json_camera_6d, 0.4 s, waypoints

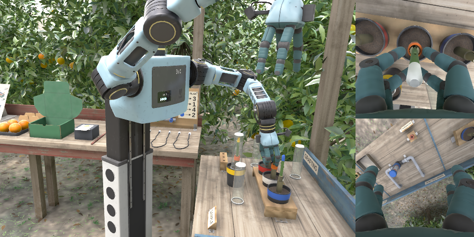R 221 -112 596, -3 97 25, 60 -19 78, 112, tips 19 -66 131, 19 66 131, -19 66 131, -19 -66 131. L 376 176 1122, 16 95 25, 0 26 -97, 25, tips 18 20 131, 19 -22 131, -19 -9 127, -19 9 127. Base. Camera 592, 3 -97 -25
{"right": {"position": [0.221, -0.112, 0.596], "rotation": [-0.798, -0.177, 0.575, 0.601, -0.185, 0.777], "gripper": 0.112, "thumb": [0.019, -0.066, 0.131], "index": [0.019, 0.066, 0.131], "middle": [-0.019, 0.066, 0.131], "ring": [-0.019, -0.066, 0.131]}, "left": {"position": [0.376, 0.176, 1.122], "rotation": [0.987, -0.156, -0.040, 0.002, 0.256, -0.967], "gripper": 0.025, "thumb": [0.018, 0.020, 0.131], "index": [0.019, -0.022, 0.131], "middle": [-0.019, -0.009, 0.127], "ring": [-0.019, 0.009, 0.127]}, "base": [0.000, 0.000, 0.000]}

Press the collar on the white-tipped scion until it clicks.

{"right": {"position": [0.220, -0.112, 0.596], "rotation": [-0.798, -0.177, 0.575, 0.601, -0.185, 0.777], "gripper": 0.112, "thumb": [0.019, -0.066, 0.131], "index": [0.019, 0.066, 0.131], "middle": [-0.019, 0.066, 0.131], "ring": [-0.019, -0.066, 0.131]}, "left": {"position": [0.376, 0.174, 1.122], "rotation": [0.987, -0.155, -0.039, 0.002, 0.258, -0.966], "gripper": 0.026, "thumb": [0.018, 0.020, 0.131], "index": [0.019, -0.021, 0.131], "middle": [-0.019, -0.020, 0.130], "ring": [-0.019, 0.021, 0.130]}, "base": [0.000, 0.000, 0.000]}
